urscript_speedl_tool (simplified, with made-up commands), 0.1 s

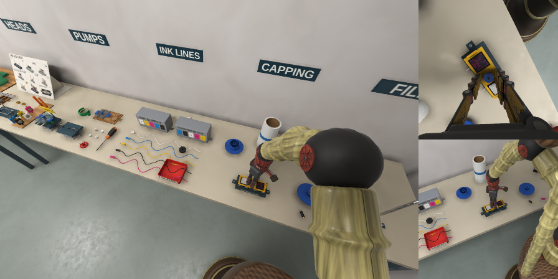R 238 860 395, 0 100 -1, -77 0 -64, 35. Base. Camera 934, 0 78 62, 100 0 0

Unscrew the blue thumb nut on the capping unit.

speedl(in_tool([-0.006, -0.002, -0.004, -0.02, 0.00, 2.28]), a=5)
rq_move(187)
set_base([0.000, 0.000, 0.00])
